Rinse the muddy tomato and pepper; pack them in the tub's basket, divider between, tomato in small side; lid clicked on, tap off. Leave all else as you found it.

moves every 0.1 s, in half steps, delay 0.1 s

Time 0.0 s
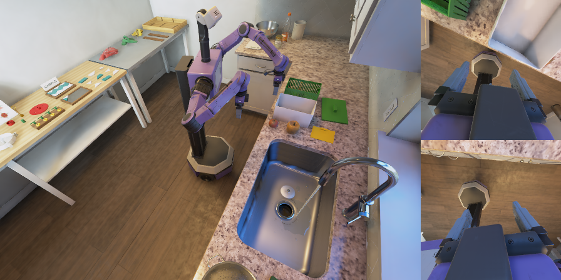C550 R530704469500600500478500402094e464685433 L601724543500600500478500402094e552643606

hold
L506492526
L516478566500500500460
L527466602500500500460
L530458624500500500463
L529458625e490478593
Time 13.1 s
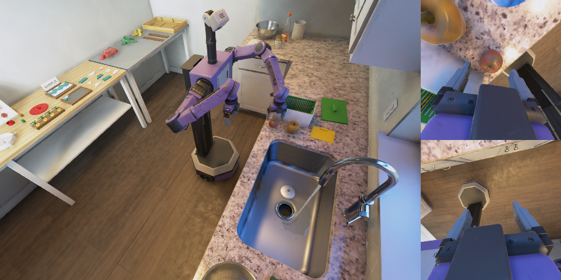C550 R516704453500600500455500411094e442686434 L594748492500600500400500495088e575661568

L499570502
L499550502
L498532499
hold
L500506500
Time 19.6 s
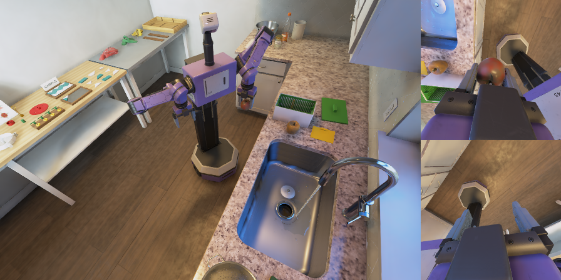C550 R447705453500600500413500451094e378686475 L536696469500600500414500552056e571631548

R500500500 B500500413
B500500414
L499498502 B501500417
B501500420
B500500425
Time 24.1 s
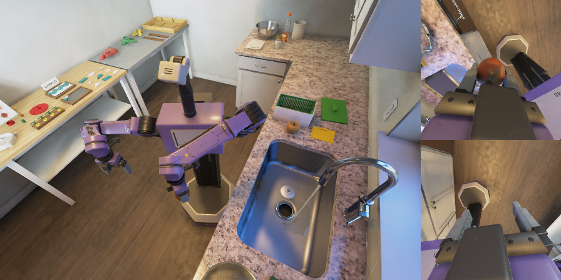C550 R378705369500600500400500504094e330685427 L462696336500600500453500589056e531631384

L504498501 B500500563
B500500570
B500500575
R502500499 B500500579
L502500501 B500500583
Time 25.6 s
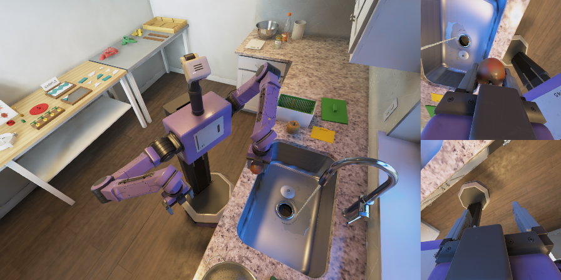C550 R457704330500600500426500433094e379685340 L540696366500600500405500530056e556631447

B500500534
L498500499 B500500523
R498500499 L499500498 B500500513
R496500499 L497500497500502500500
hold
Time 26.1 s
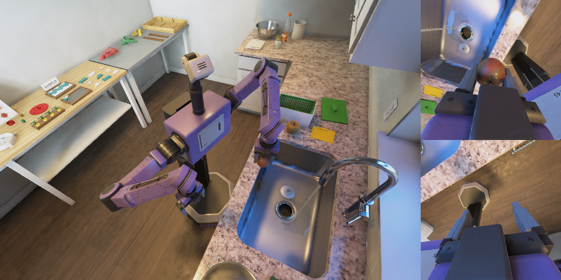C550 R468705330500600500432500426094e391685331 L547696373500600500402500521056e555631457

hold
hold
hold
hold
L455500497494484521500
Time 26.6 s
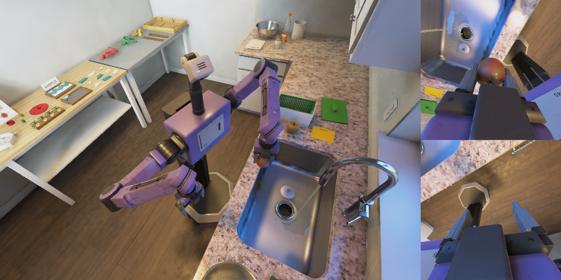C550 R467705330500600500432500426094e391686331 L547696373500600500402500522056e555631456

L411500491491468541500
L386502487489454559500
L391502482490450563500
L412506481493448564500
L431512478497446565500
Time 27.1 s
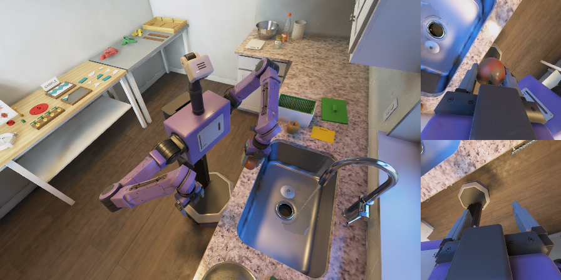C550 R467705330500600500432500426094e391686332 L529696371471595490405470499056e558632458

L453518475502444565500
L472522472504444563500
L491526471507444562500
L510528471509442562500e566560517
L528534472511442561500
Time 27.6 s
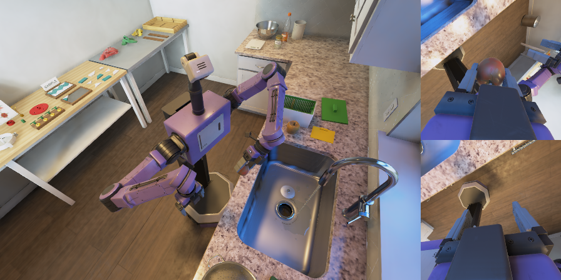C550 R467705330500600500432500426094e391686332 L521701365439574473434433465056e567639460

L545538470515442562500
L563544473517444560500
L577548473517444560500
L591554474520444559500
L603558477520444559500
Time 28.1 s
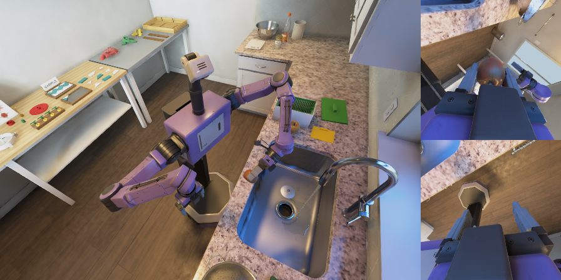C550 R467705330500600500432500426094e391686332 L532709359427549452488421440056e580654464

L617564481522446557500
L628568486522446557500
L637572490525448556500
L642574496523448554500
L645574501524450552500
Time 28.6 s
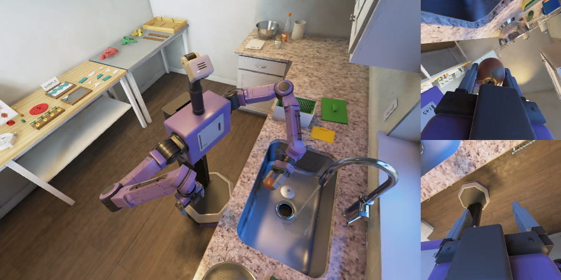C550 R467705330500600500432500426094e391686332 L557723356434529430543439434056e589671470

L645574505522452549500
L644576511523454547500
L643578515521456545500
L641578520520456542500
L640578524520456540500
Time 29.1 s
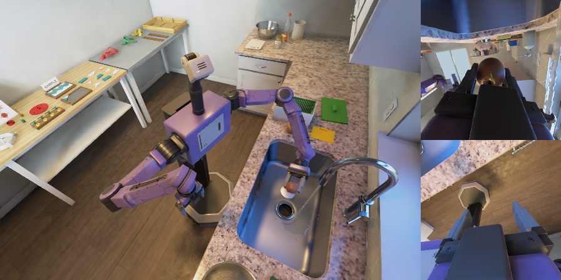C550 R467705330500600500432500426094e391686332 L588739357452521415580471448056e591684473

L637578528518458540500
L627572529518460536500
L591552522512472526500
L553528512
L520510503
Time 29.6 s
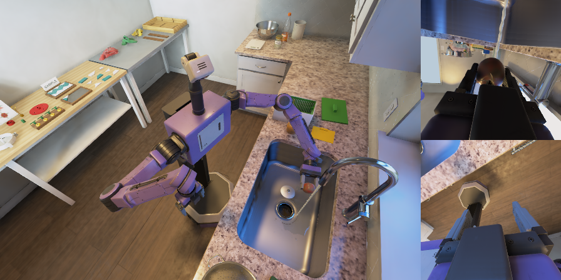C550 R467705330500600500432500426094e391686332 L613754363470522407595499469056e591694473

hold
hold
hold
L500498500500500500500
hold
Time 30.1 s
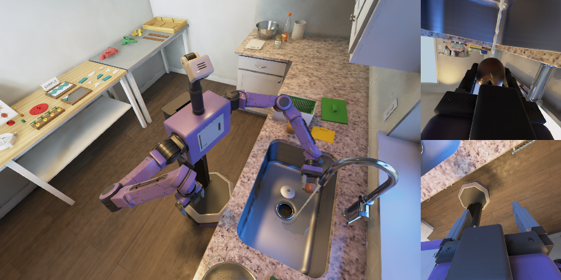C550 R467705330500600500432500426094e391686331 L615755363471522407596500471056e591695472

hold
hold
hold
hold
hold
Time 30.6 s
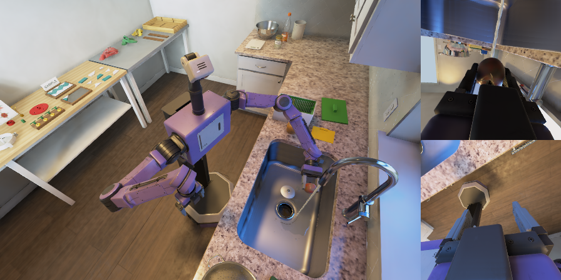C550 R467705330500600500432500426094e391686331 L615754363471522407596500471056e591695472

hold
hold
hold
hold
hold
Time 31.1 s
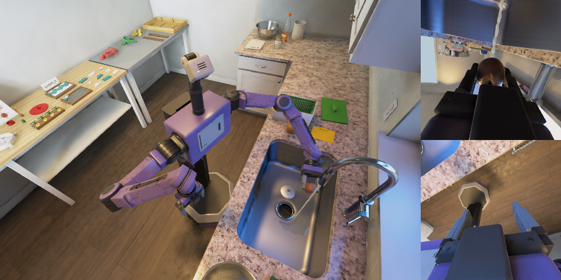C550 R467705330500600500432500426094e391686331 L615754363471522407596500471056e591695472

hold
hold
hold
hold
hold
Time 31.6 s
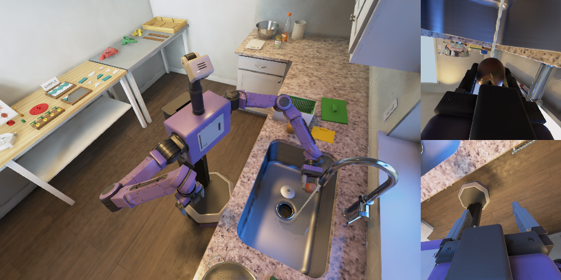C550 R467705330500600500432500426094e391686331 L615754363471522407596500471056e591695472

hold
hold
hold
hold
hold
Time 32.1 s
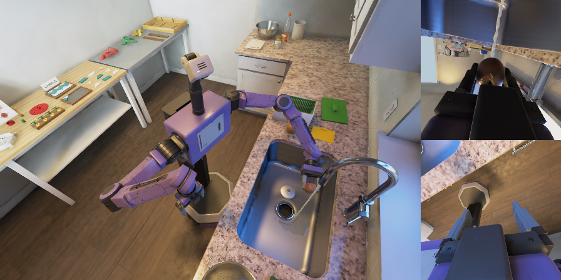C550 R467705330500600500432500426094e391686331 L615754363471522407596500471056e591695472

hold
hold
hold
L492500477
L485500455
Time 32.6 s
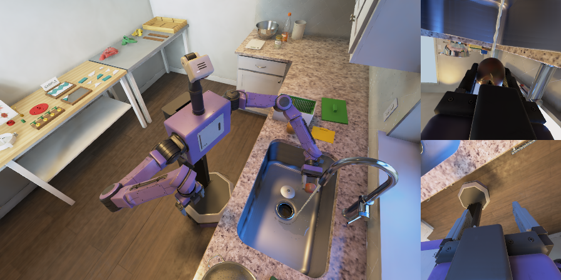C550 R467705330500600500432500426094e391686331 L615754363471522407596500471056e591695472

L481500445
L485498455
L491498471
L494498484
L497498489
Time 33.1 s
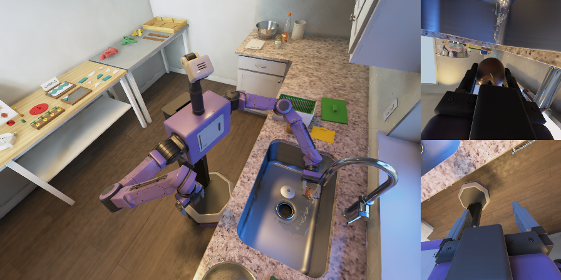C550 R467705330500600500432500426094e391686331 L612754354471522407596500470056e590696465

L496500491
L496500491
L496500491
L496498491
L496498491
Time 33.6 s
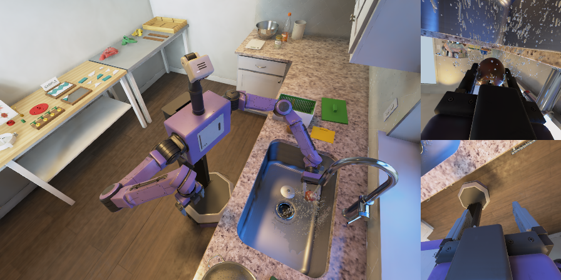C550 R467705330500600500432500426094e391686331 L611755352471522407596500471056e590697464

L496498491
L496498491
L499498489
L498498491
L496500491
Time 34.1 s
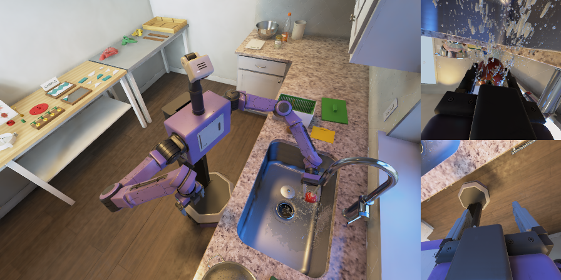C550 R467705330500600500432500426094e391686331 L611754350471522407596500471056e589697462

L496500491
L496500491
L498498493
L500498500
L501498504
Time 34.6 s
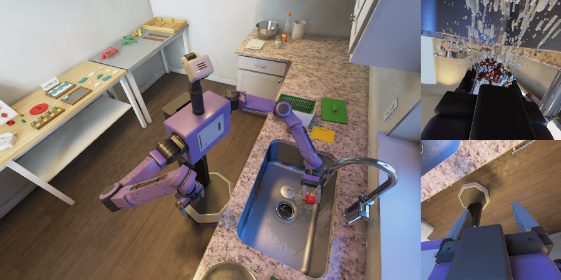C550 R467705330500600500432500426094e391686331 L610755348471522407596500471056e589697460

L502498509
L503500511
L503500511
L501500511
L502498509
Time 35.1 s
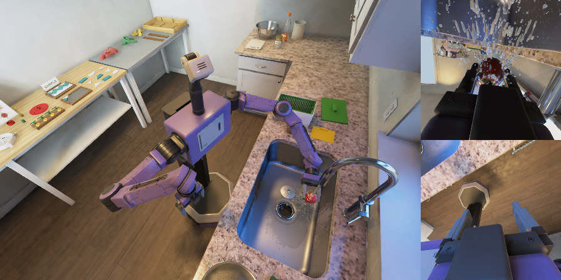C550 R467705330500600500432500426094e391686331 L611755350471522407596500471056e589697461

L502498509
L503498511
L503500511
L503500511
L504500509
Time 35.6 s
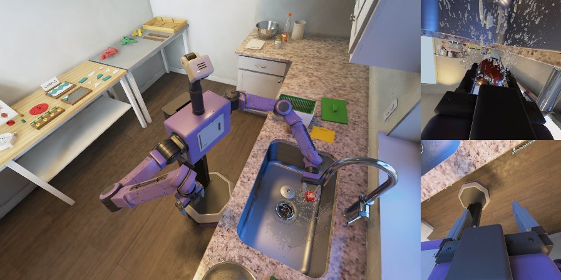C550 R467705330500600500432500426094e391686331 L611754352471522407596500471056e590697463

L504500509
L503498511
L501498511
L501498511499502496500
L502500509493506478500
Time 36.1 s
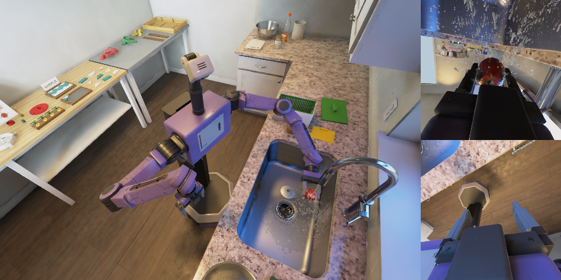C550 R467705330500600500432500426094e391686331 L612754354471522407596500471056e590696465

L502500507485512453500
L501500502477518424500
L499500502470522403500
L500498500464526391500
L499498502463528387500
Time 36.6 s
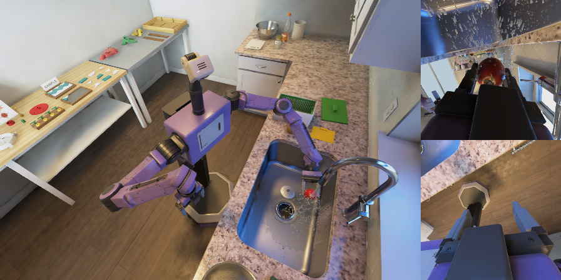C550 R467705330500600500432500426094e391686331 L612755355471523407582455464056e590697466

L500498500464528385500
L500498500464528385500
L500500500464528385500
L500500500464528385500
L500500500464526385500
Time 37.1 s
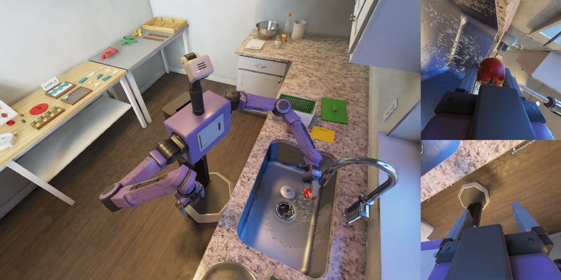C550 R467705330500600500432500426094e391686331 L612754355471523407512404473056e590700469

L499500502463526387500
L499498502463528387500
L499498502464528385500
L500498500464528385500
L500500500464526385500
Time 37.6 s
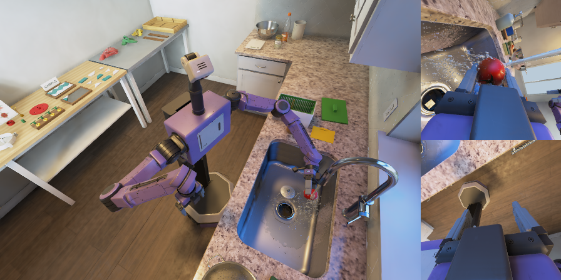C550 R467705330500600500432500426094e391686331 L612754355471522407433426503056e590704471

L500498500464526385500
L500500500465526389500
L499498498474520417500
L497500495484512450500
L496498491493504478500
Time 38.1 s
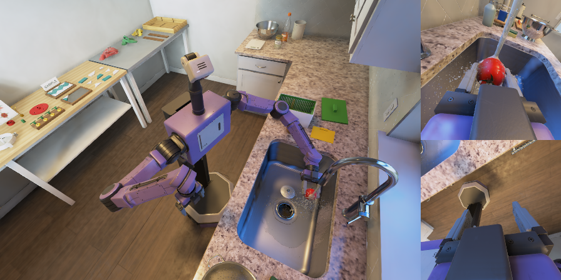C550 R467705330500600500432500426094e391686331 L612755355471523407404494528056e589707472

L496500491
L497498489
L497498489
L497500489
L496500491
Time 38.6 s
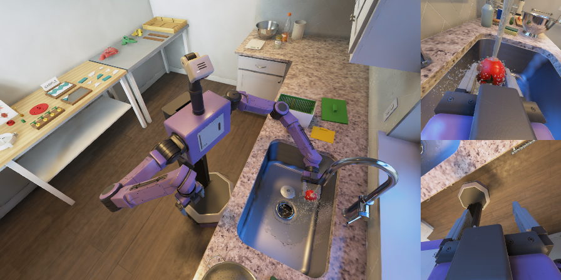C550 R467705330500600500432500426094e391686331 L611754353472523407404500529056e589708471

L496500491
L496498491
L497498489
L497498489
L497500489
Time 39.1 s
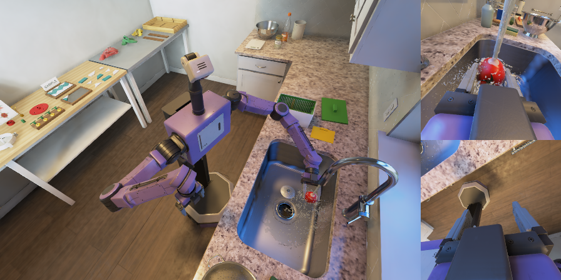C550 R467705330500600500432500426094e391686331 L611754350472523407404500529056e589708469

L494500490
L494500490
L496500493
L499498498
L501498502
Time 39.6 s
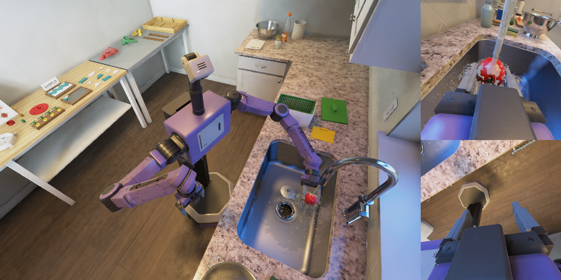C550 R467705330500600500432500426094e391686331 L610755348472523407404500529056e588708467

hold
hold
hold
hold
L501500504
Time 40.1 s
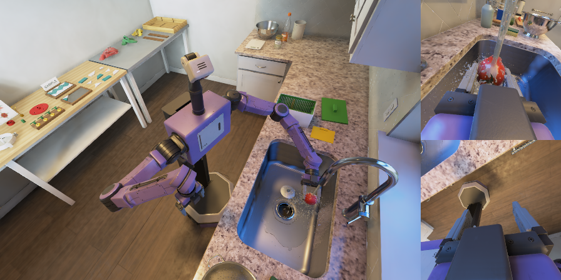C550 R467705330500600500432500426094e391686331 L610755349472523407404500529056e588708467

L502500509
L503500511
L503498511498502499500
L503498511
L503498511
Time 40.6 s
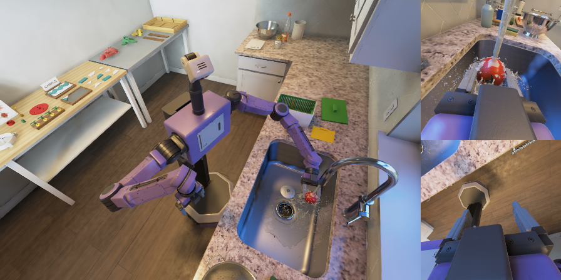C550 R467705330500600500432500426094e391686331 L611755350471522407404500529056e589708468

L503498511500500500500
L503498511
L503498511
L503500511
L501500511
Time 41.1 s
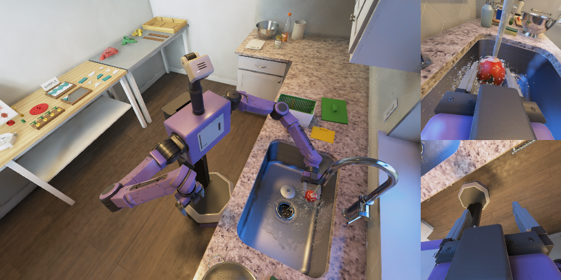C550 R467705330500600500432500426094e391686331 L611754353471522407404500529056e589708470

L501500511
L503498513
L506498518
L511498536
L516500550
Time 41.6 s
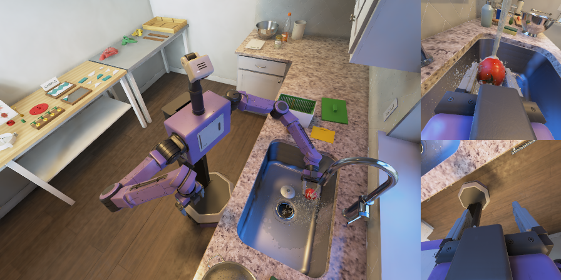C550 R467705330500600500432500426094e391686331 L612754356471522407404500529056e589708472

L514500543
hold
hold
hold
hold
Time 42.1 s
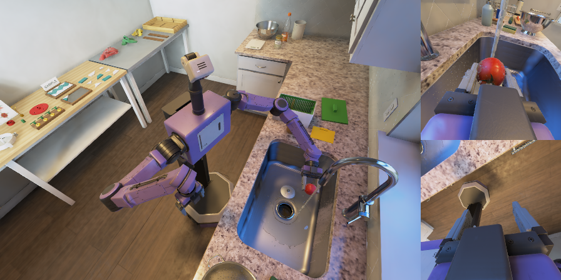C550 R467705330500600500432500426094e391686331 L614755362471522407404500530056e590707478

L499498502
hold
hold
hold
hold
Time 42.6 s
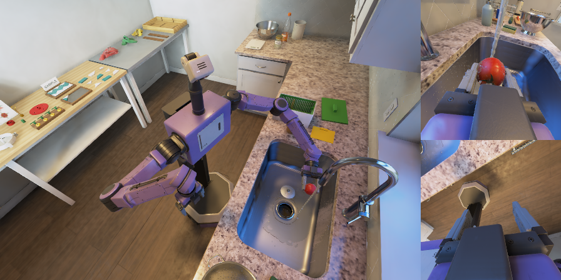C550 R467705330500600500432500426094e391686331 L614754362471522407404500530056e590707478

hold
hold
hold
hold
hold
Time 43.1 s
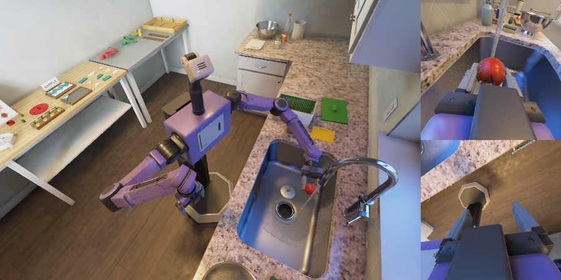C550 R467705330500600500432500426094e391686331 L614754362471522407404500530056e590707478

hold
hold
hold
hold
hold
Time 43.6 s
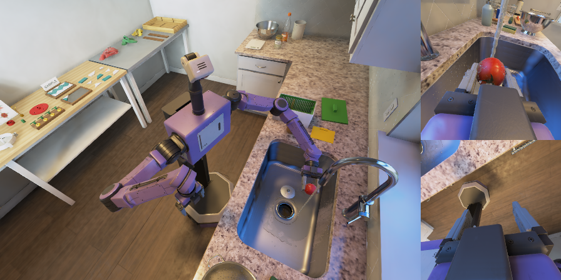C550 R467705330500600500432500426094e391686331 L614754362471522407404500530056e590707478

hold
hold
hold
hold
hold
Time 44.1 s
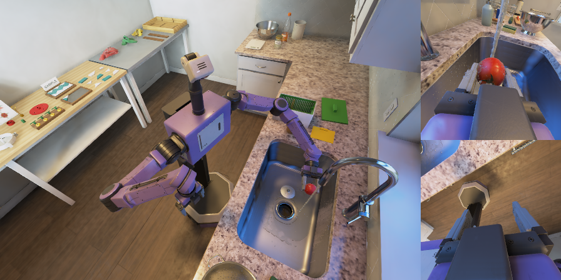C550 R467705330500600500432500426094e391686331 L614754362471522407404500530056e590707478

hold
hold
hold
hold
hold
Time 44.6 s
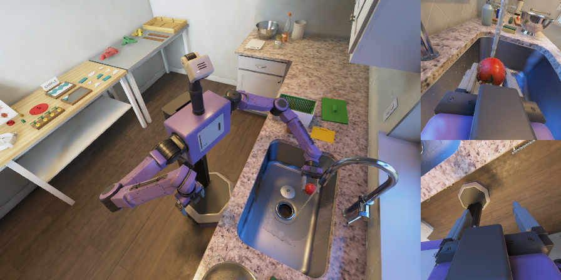C550 R467705330500600500432500426094e391686331 L614754362471522407404500530056e590707478

hold
hold
hold
hold
hold
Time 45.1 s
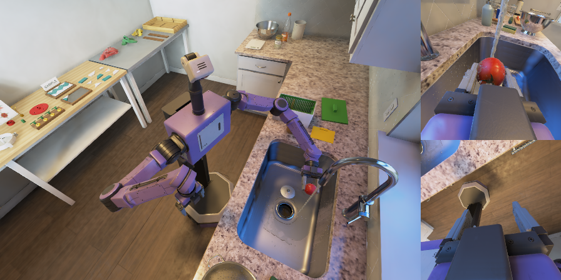C550 R467705330500600500432500426094e391686331 L614754362471522407404500530056e590707478

hold
hold
hold
hold
hold
